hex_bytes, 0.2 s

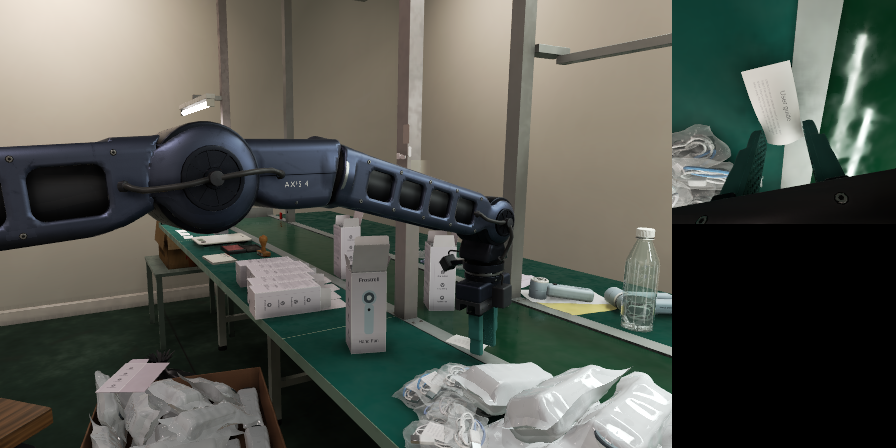R 261 342 812, 4 100 1, 70 -4 71, 38. Camera 382, 0 15 99, 100 0 0

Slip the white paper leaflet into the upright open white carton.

7FD8067B9800800800A28
